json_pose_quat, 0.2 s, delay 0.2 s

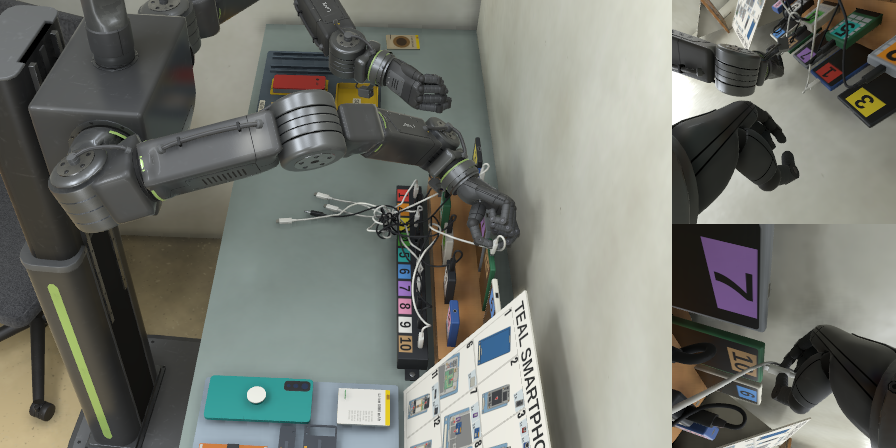R 656 -99 180, 9 -86 -50, 99 4 9, 0, tips 13 30 90, 16 45 92, 6 37 56, -9 35 50, -18 34 46. L 574 192 263, 96 23 -14, -23 97 -1, 6, tips 14 -26 90, 15 -53 92, 5 -37 62, -9 -34 55, -18 -32 50. Base. Camera 492 -991 1109, -7 70 -71, 99 11 0
{"right": {"position": [0.656, -0.099, 0.180], "rotation": [0.387, 0.616, 0.610, -0.314], "gripper": 0.000, "thumb": [0.013, 0.030, 0.090], "index": [0.016, 0.045, 0.092], "middle": [0.006, 0.037, 0.056], "ring": [-0.009, 0.035, 0.050], "little": [-0.018, 0.034, 0.046]}, "left": {"position": [0.574, 0.192, 0.263], "rotation": [0.652, -0.091, 0.749, 0.075], "gripper": 0.006, "thumb": [0.014, -0.026, 0.090], "index": [0.015, -0.053, 0.092], "middle": [0.005, -0.037, 0.062], "ring": [-0.009, -0.034, 0.055], "little": [-0.018, -0.032, 0.050]}, "base": [0.000, 0.000, 0.000]}

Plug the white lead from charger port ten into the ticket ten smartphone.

{"right": {"position": [0.656, -0.099, 0.177], "thumb": [0.015, 0.036, 0.088], "index": [0.017, 0.041, 0.090], "middle": [0.006, 0.037, 0.055], "ring": [-0.009, 0.035, 0.049], "little": [-0.017, 0.034, 0.045]}, "left": {"position": [0.575, 0.192, 0.263], "rotation": [0.652, -0.090, 0.749, 0.075], "index": [0.015, -0.053, 0.091], "little": [-0.018, -0.033, 0.049]}}
